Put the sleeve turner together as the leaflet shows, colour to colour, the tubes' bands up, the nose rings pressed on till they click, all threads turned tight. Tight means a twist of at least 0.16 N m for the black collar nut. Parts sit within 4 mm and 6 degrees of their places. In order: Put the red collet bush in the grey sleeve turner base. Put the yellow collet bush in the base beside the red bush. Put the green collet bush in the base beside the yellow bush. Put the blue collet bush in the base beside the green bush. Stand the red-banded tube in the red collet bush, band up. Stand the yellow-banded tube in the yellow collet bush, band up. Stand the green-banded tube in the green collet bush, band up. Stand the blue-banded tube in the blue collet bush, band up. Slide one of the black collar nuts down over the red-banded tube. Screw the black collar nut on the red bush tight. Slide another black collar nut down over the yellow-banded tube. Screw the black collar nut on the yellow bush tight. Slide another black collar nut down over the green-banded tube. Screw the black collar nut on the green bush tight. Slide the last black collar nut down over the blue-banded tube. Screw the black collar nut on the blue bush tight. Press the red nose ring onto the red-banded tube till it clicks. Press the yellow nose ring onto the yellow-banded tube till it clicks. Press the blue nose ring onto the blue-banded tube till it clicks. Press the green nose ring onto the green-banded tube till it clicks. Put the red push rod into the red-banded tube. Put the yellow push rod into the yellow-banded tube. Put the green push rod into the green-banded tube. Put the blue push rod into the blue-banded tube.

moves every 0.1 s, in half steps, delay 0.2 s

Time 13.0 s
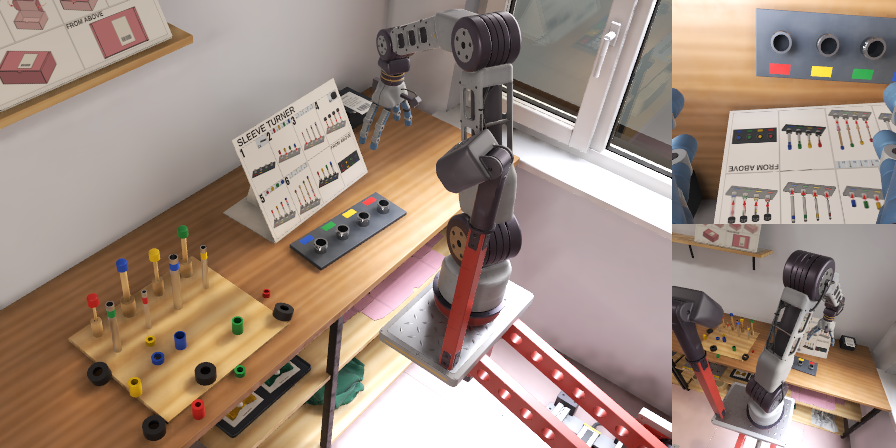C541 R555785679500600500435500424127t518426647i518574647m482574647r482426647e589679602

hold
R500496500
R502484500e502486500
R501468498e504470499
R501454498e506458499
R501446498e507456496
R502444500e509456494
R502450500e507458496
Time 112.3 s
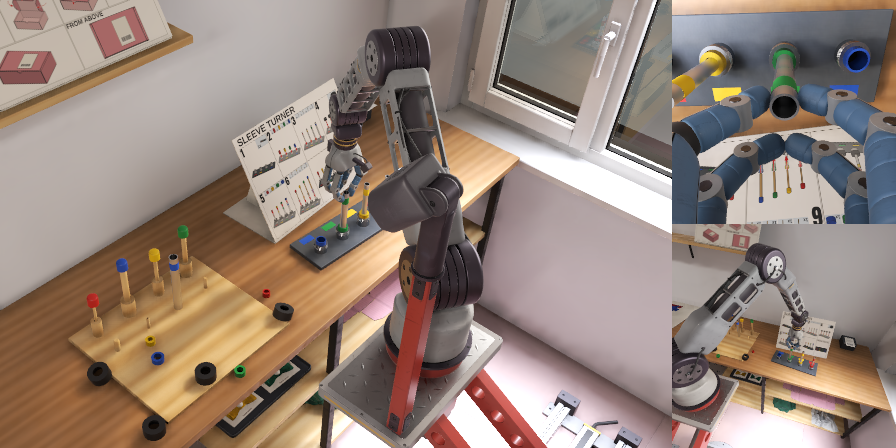C541 R528815650500600501429500430017t518484646i518517646m482508644r482493644e545682589

Rt500495500i500505500m500511502r500488502
Rt501500500i500500501r500494501
Rt500498500i500502500m500506501r500494501
R500498500t500498500i500501500
R500482498
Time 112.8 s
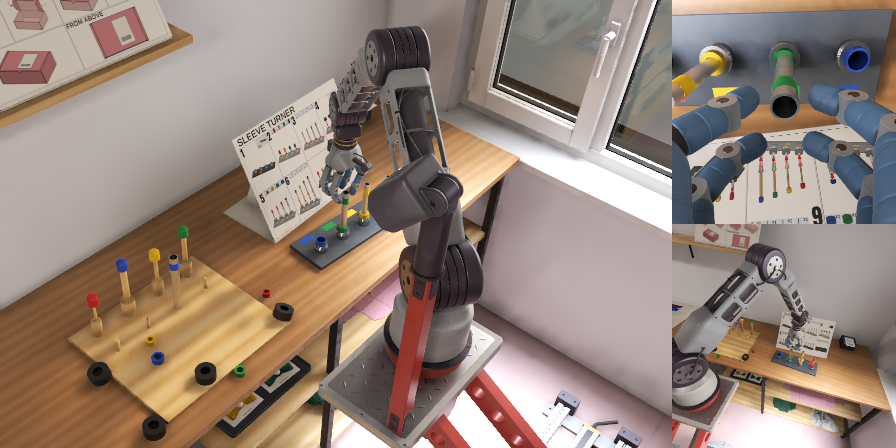C541 R528815650500600501429500430031t519477646i518524647m482521646r482479646e545682589

R497462497
R480444486r500499500
R460438473t500499500i500501500m500501500r500498500
R436444456
R421456445
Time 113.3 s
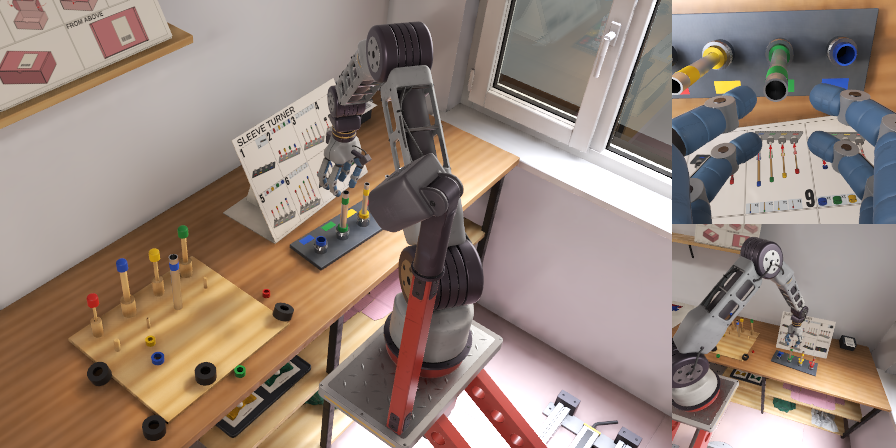C541 R526807649500600501429500430035t518475646i518525646m482525646r482475646e545678585

R411468437
R409474438
R406480436
R406480436
R406482436
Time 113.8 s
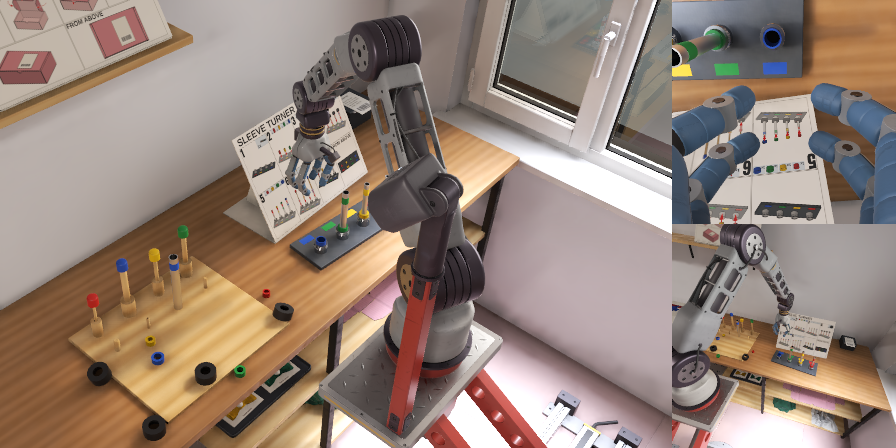C541 R503797633500600501429501430036t518474647i518526646m482525646r482474646e534669571

R408486436
R408486436
R406486436
R404486437
R406488436
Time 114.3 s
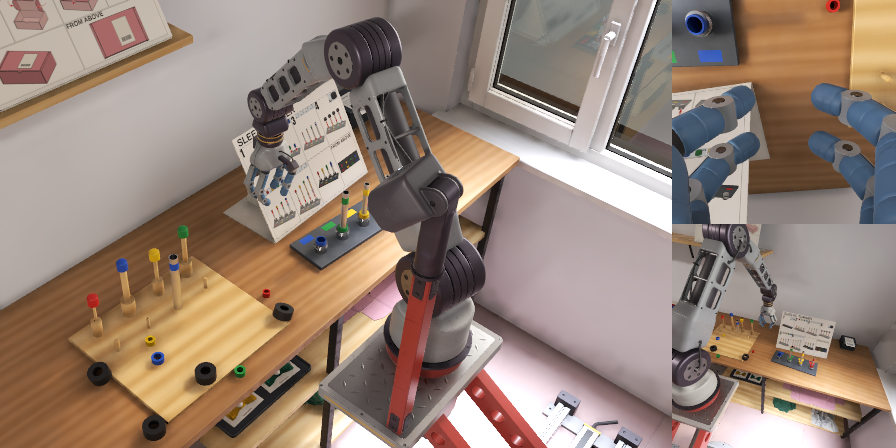C541 R481793618500600501429501430036t518474647i518526646m482525646r482474646e526667563

R408488434
R406490434
R406492436
R406496436
R406502436
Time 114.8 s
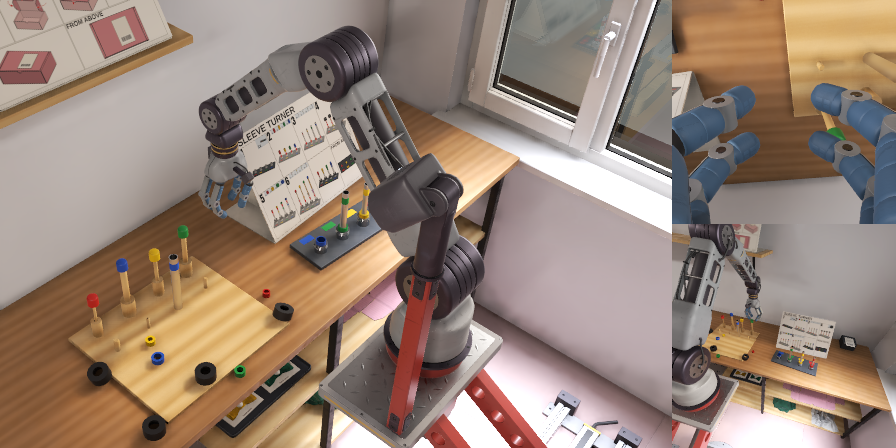C541 R457790602500600501429501430036t518474647i518526646m482525646r482474646e515668554

R406508436
R414518443
R426528448
R446536464
R465538475
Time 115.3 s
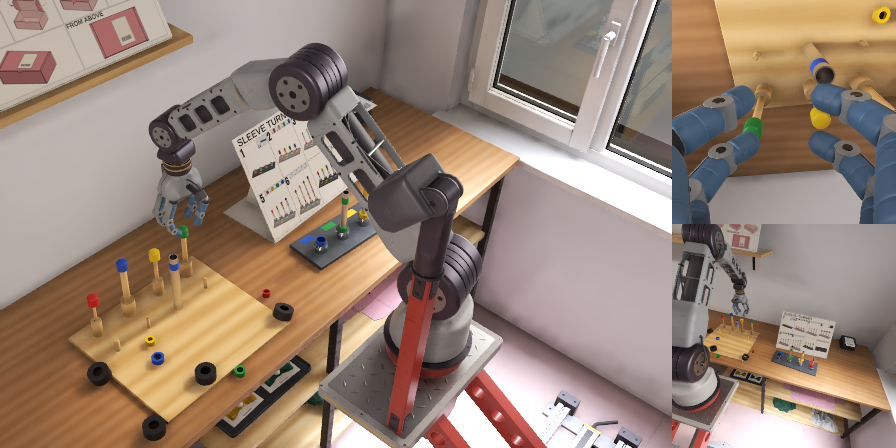C541 R435792587500600501429501430036t518474647i518526646m482526646r482474646e503674547

R483534490
R492526494
R498514499
hold
hold
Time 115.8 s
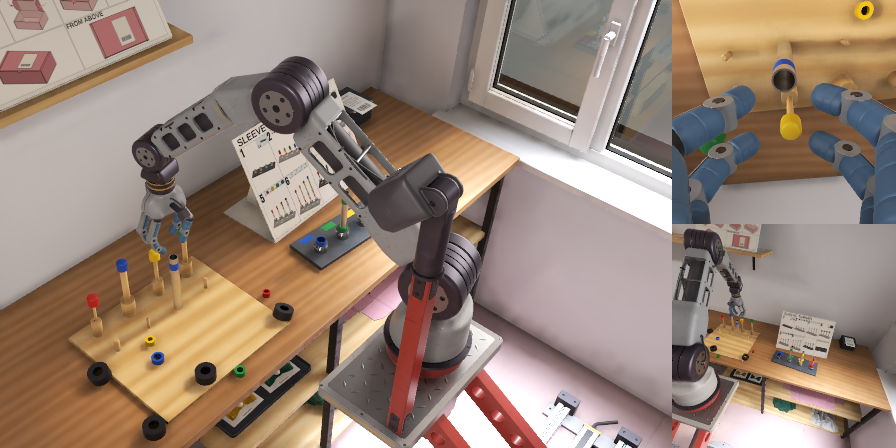C541 R428800582500600500429500430036t518474647i518526646m482526646r482474646e495681546

hold
R500516502
R500532502498498500500
R500546502
R500546502t500502500i500499500m500499500r500501500
R500538500t500501500
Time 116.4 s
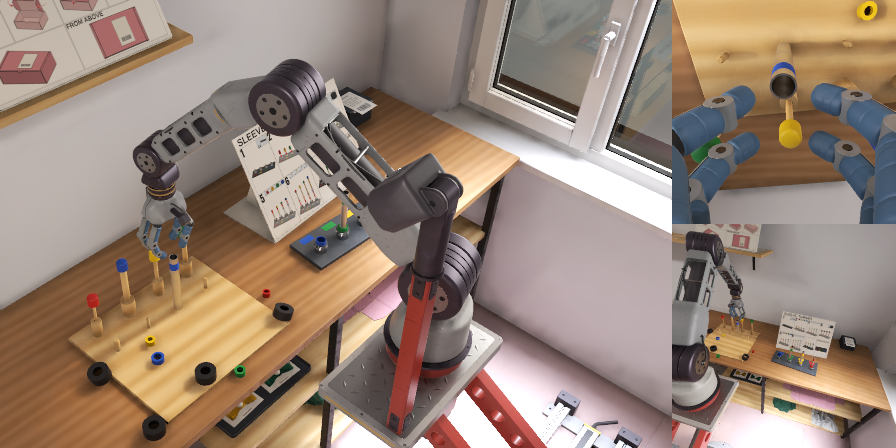C541 R428805582500600500429500429036t518474647i518526646m482526646r482474646e494682547

R500524500t500505498i500493498m500493498r500507498
R500510500t500501500i500499500m500499500r500501500
Ri500499500m500499500r500501500
Rt500505499i500492498m500492498r500508498
Rt500500501i500500501m500500501r500500501
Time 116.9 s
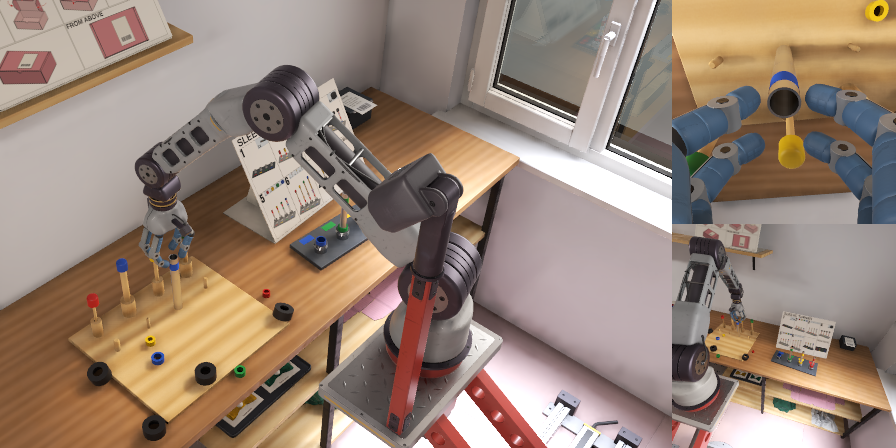C541 R428812582500600499429499429030t518477646i518522646m482522646r482477646e491686549

Rt500503501i500498501m500498501r500502501
Rt500503501i500498502m500499502r500502502
Rt500505500i500496500m500496500
Rt500506500i500495500m500495500r500505500
Rt500501499i500498499m500498499r500502499
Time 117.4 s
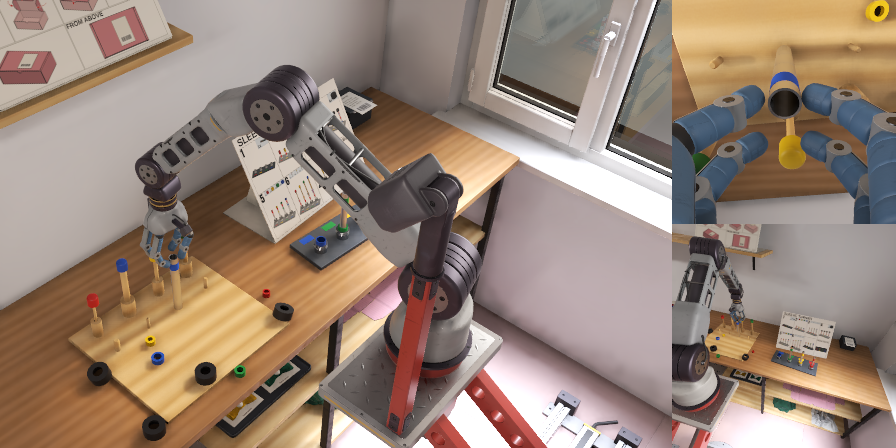C541 R428812582500600500429499429022t518481647i518519647m482519647r482481647e491686549

Rt500506497i500490496m500491497r500509496
Rt500511495i500482492m500485493r500516493
R500498500t500515494i500478491m500481492r500519492
R500492500m500487494r500513494
R500482500t500515494r500510496
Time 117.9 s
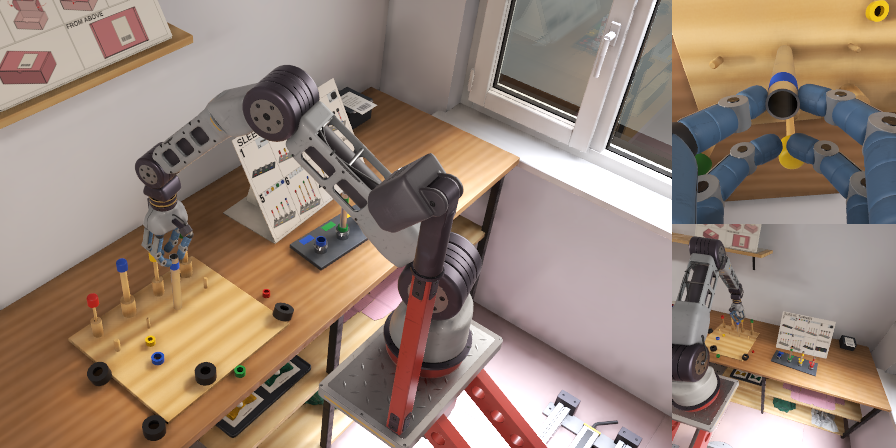C541 R428812582500600500429499429016t518484646i518515646m482507642r482493642e491686549

R500466500
R500452500
R500446500
R500452500
R500464500
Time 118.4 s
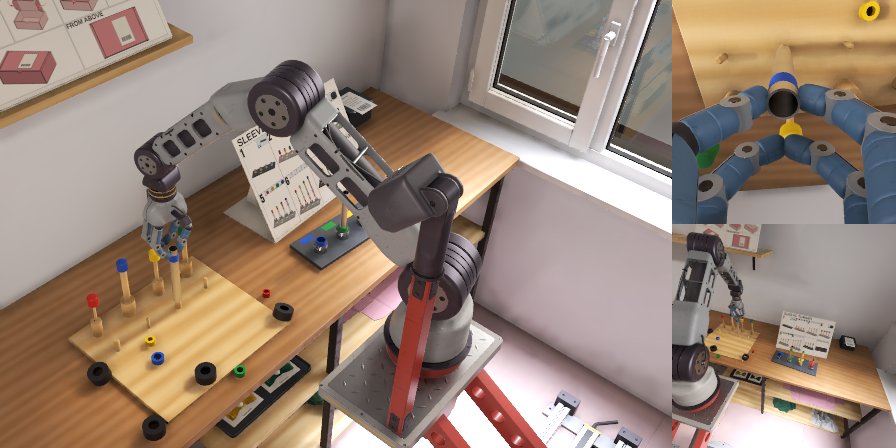C541 R428803582500600500429499429015t518485646i518515646m482506642r482494643e494682547

R500478500
hold
hold
hold
R514492509
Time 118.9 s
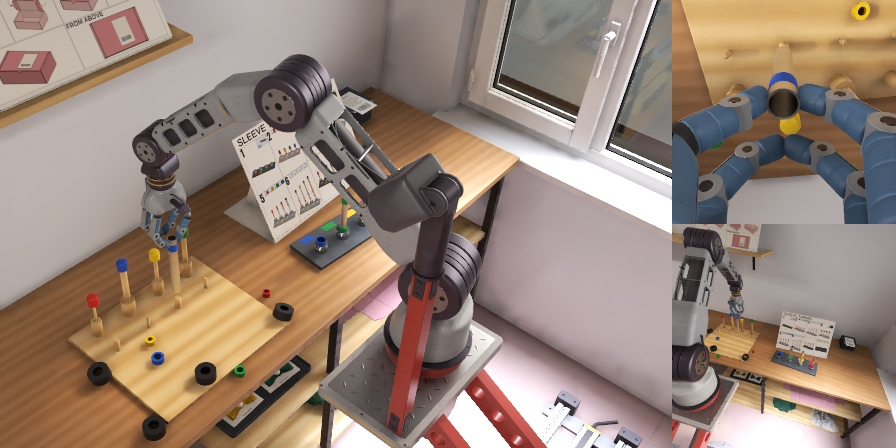C541 R428797582500600500429499429015t518485646i518515646m482506642r482494643e496679546

R534486521
R558482537
R575486546
R587486555
R592486558
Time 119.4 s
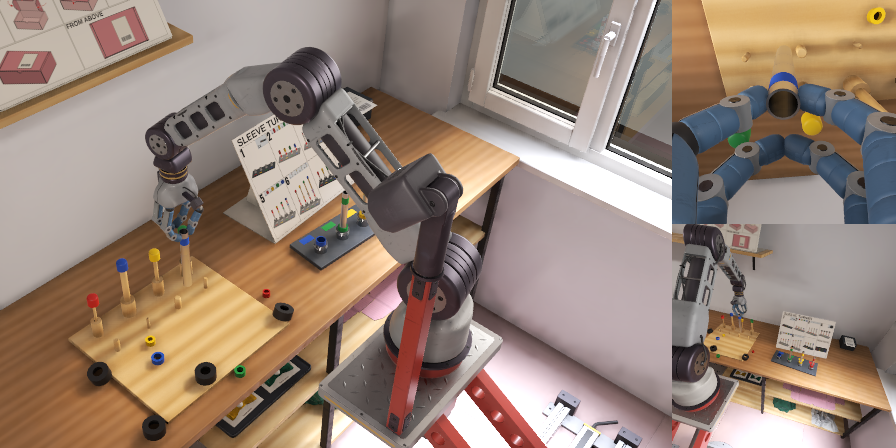C541 R436795587500600500429499429015t518485646i518515646m482506642r482494643e500676548

R597486561
R597484561
R597484561
R597484559
R599486558501502498500
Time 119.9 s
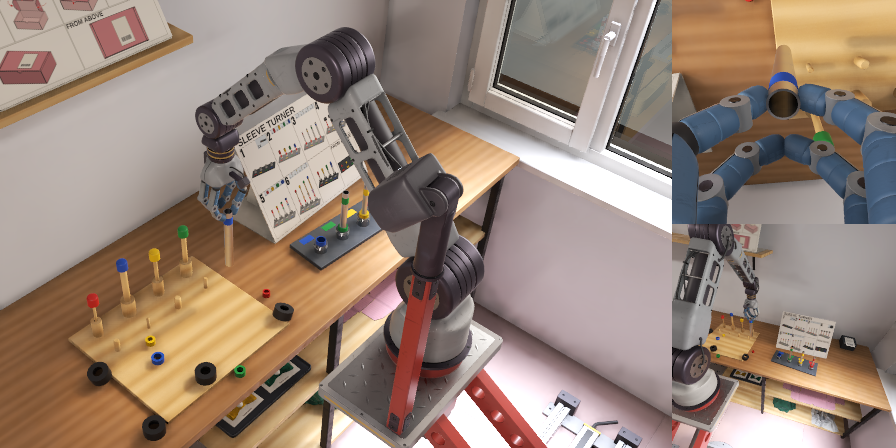C541 R460791602499600499429499429015t518485646i518515646m482506642r482494643e514669553

R599490558
R597490561
R597494561
R597500561
R595508559
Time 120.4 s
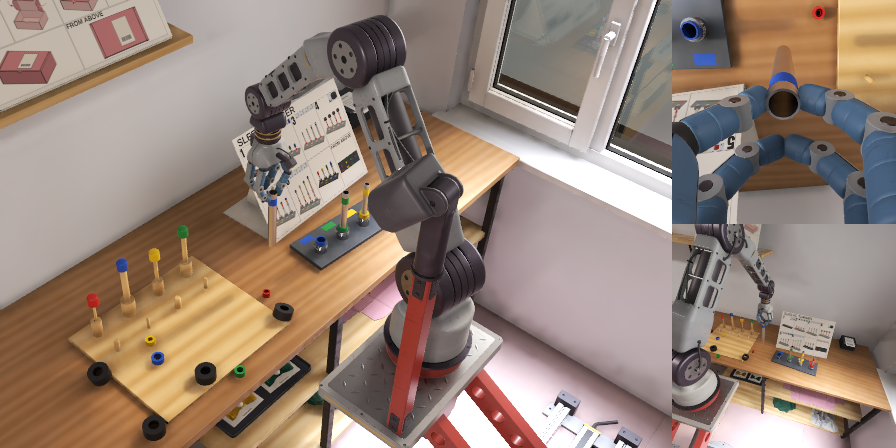C541 R487788619500600500429500430015t518485646i518515646m482506642r482494643e530664560

R587518555
R575528546
R553536532
R534540521
R517534512
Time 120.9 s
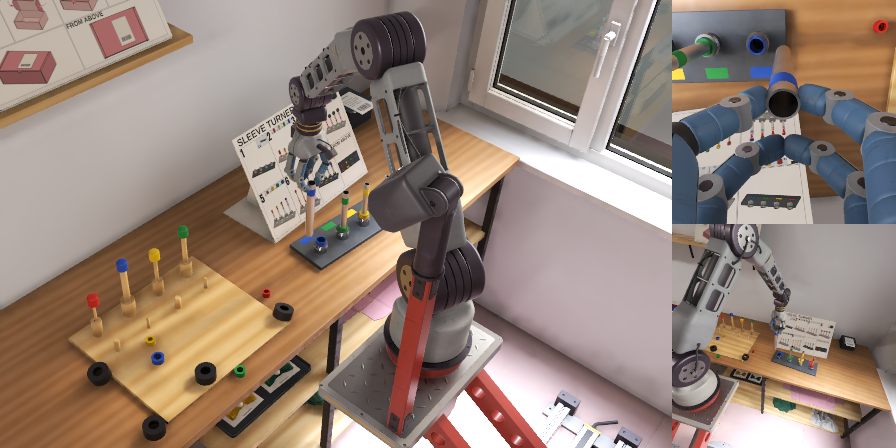C541 R507792630500600500429500430015t518485646i518515646m482506642r482494643e537665567

R507524504
R502512501
hold
hold
hold
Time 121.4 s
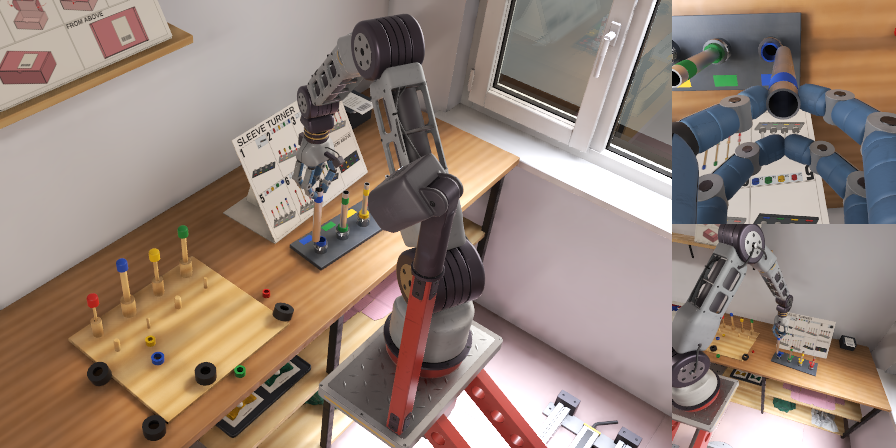C541 R510799633500600500429500430015t518485646i518515646m482506642r482494643e538669572

R503502505
R509504510
R513506513
R513506513
R509506512
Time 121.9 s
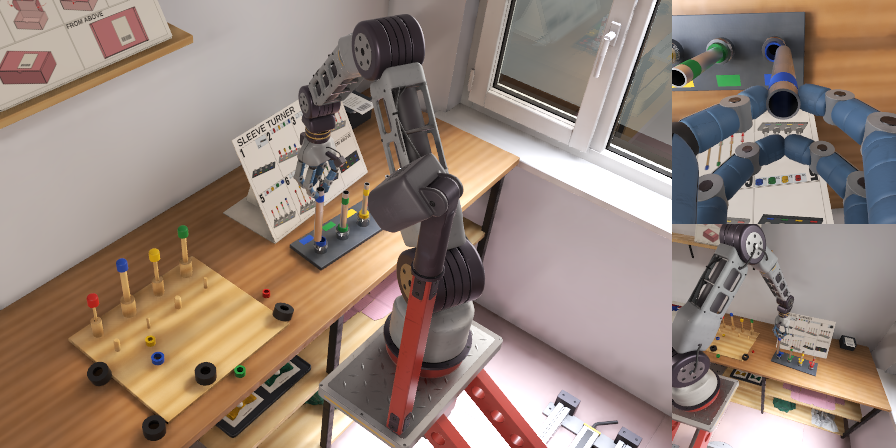C541 R511799634500600500429500430015t518485646i518515646m482506642r482494643e538669572

R506506509
R503506505
R500508502
R500508500
R500510500
